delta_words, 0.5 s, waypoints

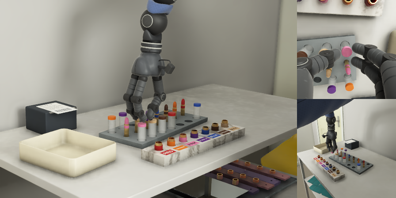R -3 377 1378, -8 99 -8, -69 -11 -71, 19, tips 0 -22 176, 15 20 177, -15 20 177. Camera 472, 1 24 97, 100 -2 0

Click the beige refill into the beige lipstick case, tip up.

R left 29 up 8 away 81 tipnear 1 ccw 18 tipleft 1 open 1t500500501i500501500m500501500
